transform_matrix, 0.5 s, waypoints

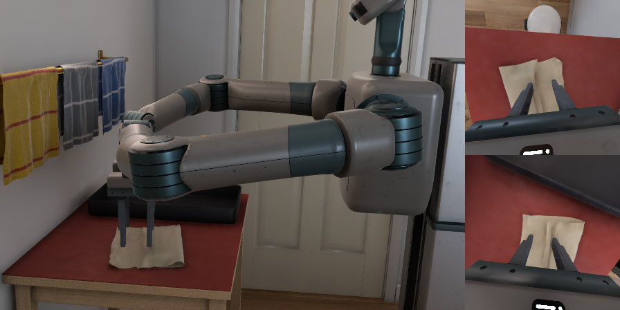R 645 -53 43, 0 0 -100, -97 -24 0, 51. L 615 73 43, 1 1 -100, 97 23 1, 50. Base. Camera 272 1220 539, 10 -97 -23, -99 -11 3
right matrix: 0.239 -0.971 0.002 0.645 -0.971 -0.239 0.005 -0.053 -0.004 -0.003 -1.000 0.043; gripper: 0.051
left matrix: -0.232 0.973 0.005 0.615 0.973 0.232 0.006 0.073 0.004 0.006 -1.000 0.043; gripper: 0.050
base: 0.000 0.000 0.000

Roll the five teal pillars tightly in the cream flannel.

right matrix: 0.240 -0.971 0.002 0.617 -0.971 -0.240 0.006 -0.060 -0.005 -0.003 -1.000 0.049; gripper: 0.079
left matrix: -0.232 0.973 0.004 0.587 0.973 0.232 0.006 0.066 0.004 0.005 -1.000 0.050; gripper: 0.078
